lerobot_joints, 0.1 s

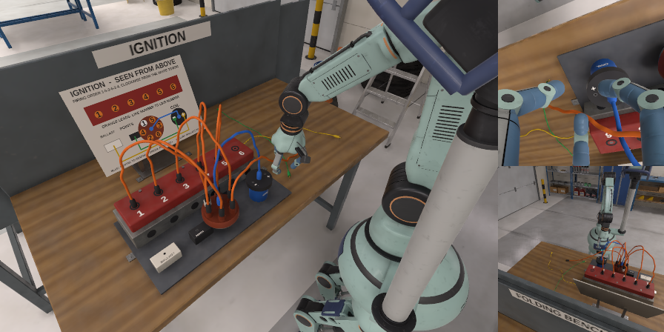R joints -6 -6 133 -8 41 -19, 316 12 1028, 9 -7 -99, 86 51 4, 43, tips 0 -29 147, 26 15 146, -26 15 147. Torso joints 275. Base. Camera 32 579 1621, 43 -58 -69, -80 -60 1
{"j1.pos": -5.6, "j2.pos": -6.2, "j3.pos": 132.9, "j4.pos": -7.8, "j5.pos": 41.1, "j6.pos": -19.1, "grip.pos": 30, "thumb_x.pos": 0.0, "thumb_y.pos": -29.2, "thumb_z.pos": 146.5, "index_x.pos": 25.8, "index_y.pos": 14.8, "index_z.pos": 146.1, "middle_x.pos": -25.6, "middle_y.pos": 15.0, "middle_z.pos": 146.7, "t1.pos": 275.2, "forward.pos": 0.0, "left.pos": 0.0, "turn_left.pos": 0.0}

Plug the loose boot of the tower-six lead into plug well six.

{"j1.pos": 2.3, "j2.pos": -3.3, "j3.pos": 131.3, "j4.pos": -7.1, "j5.pos": 40.1, "j6.pos": -36.5, "grip.pos": 31, "thumb_x.pos": 0.0, "thumb_y.pos": -29.3, "thumb_z.pos": 146.5, "index_x.pos": 25.7, "index_y.pos": 14.8, "index_z.pos": 146.2, "middle_x.pos": -25.7, "middle_y.pos": 15.0, "middle_z.pos": 146.7, "t1.pos": 275.2, "forward.pos": 0.0, "left.pos": 0.1, "turn_left.pos": 0.0}
